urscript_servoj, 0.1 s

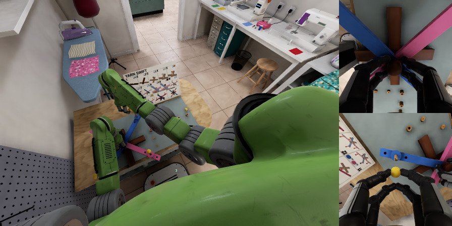R joints -27 28 44 32 132 131 10, 574 57 197, 0 0 -100, -86 51 0, 15, tips 18 -15 146, 18 16 146, -18 5 145, -18 -4 145. L joints -6 -38 73 67 135 127 -38, 410 160 103, 1 0 -100, 100 1 1, 22, tips 19 18 146, 18 -20 146, -18 -20 147, -18 20 147. Torso joints 699. Base. Camera 93 -28 820, 47 -21 -86, -42 -91 0
servoj([-0.4738, 0.4853, 0.7752, 0.5594, 2.3123, 2.2879, 0.1716]) # right
rq_move(225) # right
set_thumb([0.018, -0.015, 0.146]) # right
set_index([0.018, 0.016, 0.146]) # right
set_middle([-0.018, 0.005, 0.145]) # right
set_ring([-0.018, -0.004, 0.145]) # right
servoj([-0.1129, -0.6603, 1.2766, 1.1682, 2.3535, 2.2206, -0.6642]) # left
rq_move(211) # left
set_thumb([0.019, 0.018, 0.146]) # left
set_index([0.018, -0.020, 0.146]) # left
set_middle([-0.018, -0.020, 0.147]) # left
set_ring([-0.018, 0.020, 0.147]) # left
set_torso([0.699])
set_base([0.000, 0.000, 0.0000])

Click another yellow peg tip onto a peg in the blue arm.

servoj([-0.4578, 0.4270, 0.8274, 0.5776, 2.2906, 2.3161, 0.1366]) # right
rq_move(255) # right
set_thumb([0.018, 0.011, 0.132]) # right
set_index([0.018, -0.020, 0.125]) # right
set_middle([-0.018, -0.028, 0.122]) # right
set_ring([-0.018, 0.030, 0.121]) # right
servoj([-0.1140, -0.6582, 1.2580, 1.1670, 2.3614, 2.2029, -0.6519]) # left
rq_move(205) # left
set_index([0.018, -0.023, 0.147]) # left
set_middle([-0.018, -0.021, 0.148]) # left
set_ring([-0.018, 0.018, 0.147]) # left
set_base([0.000, 0.000, -0.0003])
